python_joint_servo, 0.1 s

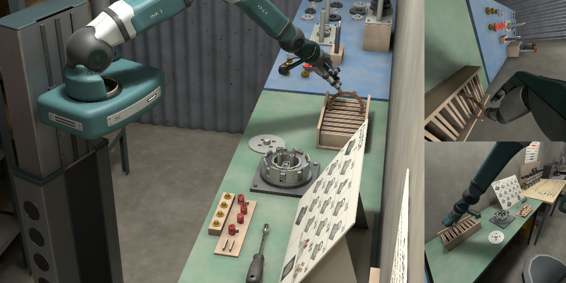R joints -63 61 74 -6 -59, 422 664 144, 65 14 -75, -27 96 -5, 4, tips 16 33 124, 16 61 125, 7 44 74. Torso joints 774. Base. Camera 1182 -1097 1041, -50 71 -50, 83 56 -2
arm.servo_j([-1.099, 1.065, 1.288, -0.103, -1.021])
arm.gripper.move(0.004)
arm.move_thumb(0.016, 0.033, 0.124)
arm.move_index(0.016, 0.061, 0.125)
arm.move_middle(0.007, 0.044, 0.074)
torso.move(0.774)
base.move(0.000, 0.000, 0.000)

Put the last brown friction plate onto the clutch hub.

arm.servo_j([-1.096, 1.078, 1.273, -0.100, -1.023])
arm.gripper.move(0.005)
arm.move_index(0.016, 0.061, 0.126)
arm.move_middle(0.007, 0.043, 0.074)
